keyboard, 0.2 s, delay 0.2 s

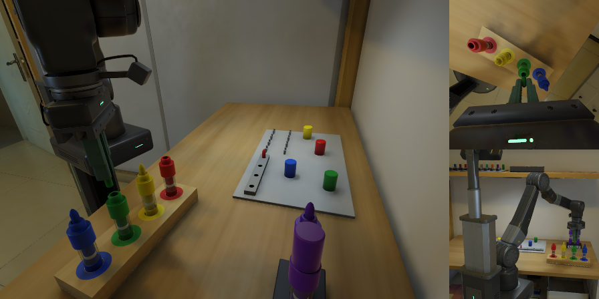R -203 190 336, 0 100 1, 18 1 -98, 10. Base. Camera 370, -2 44 90, 100 5 0

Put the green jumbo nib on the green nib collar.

> f2 x3
